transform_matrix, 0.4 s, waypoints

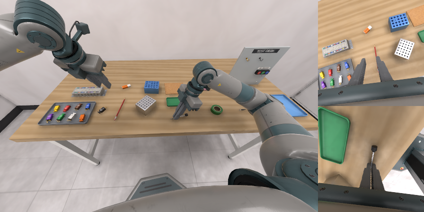R 436 -163 27, -3 31 -95, -100 -9 0, 4. L 550 159 197, 42 -7 -91, -31 -95 -7, 34. Camera 131 -15 492, 64 -12 -76, -18 -98 0
right matrix: 0.088 -0.996 -0.027 0.436 -0.948 -0.092 0.306 -0.163 -0.307 -0.001 -0.952 0.027; gripper: 0.004
left matrix: 0.855 -0.308 0.417 0.550 -0.308 -0.949 -0.068 0.159 0.416 -0.070 -0.907 0.197; gripper: 0.034

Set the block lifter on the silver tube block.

right matrix: 0.276 -0.961 0.013 0.446 -0.900 -0.253 0.354 -0.151 -0.337 -0.110 -0.935 0.062; gripper: 0.000
left matrix: 0.855 -0.308 0.417 0.550 -0.308 -0.949 -0.068 0.159 0.416 -0.070 -0.906 0.197
